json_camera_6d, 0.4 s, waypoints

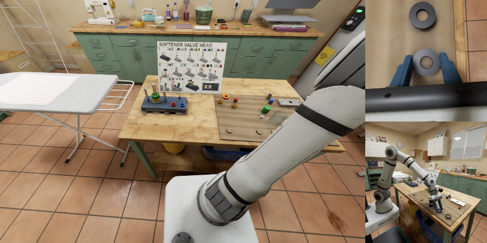R 622 56 598, 50 56 65, -3 77 -64, 43. Base. Camera 527, 0 -63 -77
{"arm": {"position": [0.622, 0.056, 0.598], "rotation": [0.863, -0.300, -0.406, -0.033, 0.770, -0.637], "gripper": 0.043}, "base": [0.000, 0.000, 0.000]}

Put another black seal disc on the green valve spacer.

{"arm": {"position": [0.618, 0.040, 0.580], "rotation": [0.864, -0.305, -0.401, -0.024, 0.770, -0.638], "gripper": 0.033}, "base": [0.000, 0.000, 0.000]}
